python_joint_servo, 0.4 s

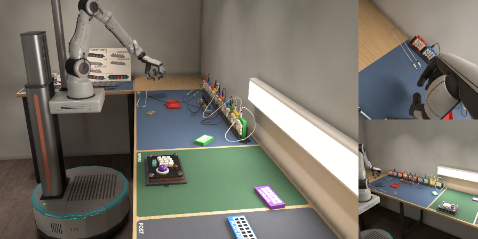R joints -42 12 123 117 -35 -75, 543 303 120, 12 -8 -99, 99 8 12, 8, tips 24 46 155, 25 88 157, 9 61 105, -14 57 94, -30 56 85. Torso joints 498. Base. Camera 420 -1955 659, 12 93 -35, 99 -12 1
arm.servo_j([-0.734, 0.212, 2.140, 2.039, -0.605, -1.310])
arm.gripper.move(0.008)
arm.move_thumb(0.024, 0.046, 0.155)
arm.move_index(0.025, 0.088, 0.157)
arm.move_middle(0.009, 0.061, 0.105)
arm.move_ring(-0.014, 0.057, 0.094)
arm.move_little(-0.030, 0.056, 0.085)
torso.move(0.498)
base.move(0.000, 0.000, 0.000)

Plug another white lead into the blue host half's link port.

arm.servo_j([-0.781, 0.195, 2.261, 1.938, -0.452, -0.972])
arm.move_thumb(0.024, 0.045, 0.155)
arm.move_index(0.024, 0.087, 0.157)
arm.move_ring(-0.014, 0.057, 0.093)
arm.move_little(-0.031, 0.056, 0.084)
